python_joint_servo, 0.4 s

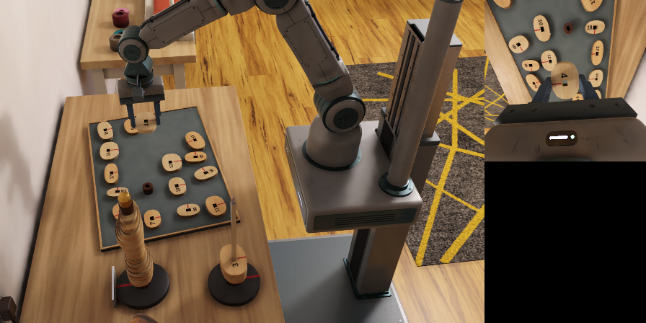R joints -3 24 -9 97 5 59 77, 566 -32 171, 1 1 -100, 100 10 1, 53. Torso joints 496. Base. Camera 438 1070 1014, -9 -73 -67, -99 11 1
arm.servo_j([-0.059, 0.412, -0.163, 1.699, 0.084, 1.029, 1.340])
arm.gripper.move(0.053)
torso.move(0.496)
base.move(0.000, 0.000, 0.000)

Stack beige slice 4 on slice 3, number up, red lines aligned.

arm.servo_j([-0.252, 0.201, -0.119, 1.746, 0.034, 1.193, 1.597])
arm.gripper.move(0.049)
